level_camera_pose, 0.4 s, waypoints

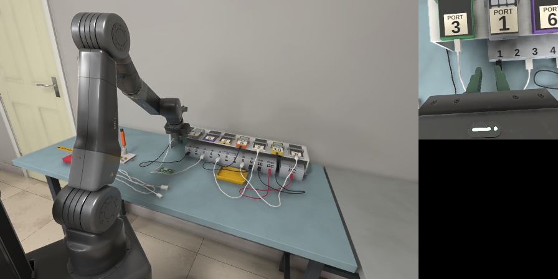R -113 413 907, 14 89 43, 95 0 -31, 25. Base. Camera 505, 2 40 92, 100 -5 0
R472603477514589543595500469025 B500500500

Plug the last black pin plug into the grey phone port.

R461594483511591540596500473019
